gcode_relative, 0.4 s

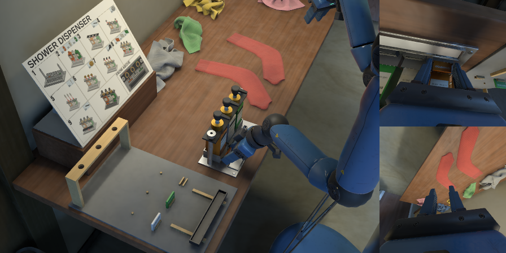R 347 -436 1121, 33 -27 -90, 64 77 0, 32. L 436 17 836, 57 0 -82, 0 100 0, 52. Base. Camera 137 928 1910, 31 -63 -71, -89 -45 1

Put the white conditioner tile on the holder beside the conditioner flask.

T2 G91 G1 X-24.5 Y20.3 Z56.6 A0.0 B0.0 C0.0 S57.7
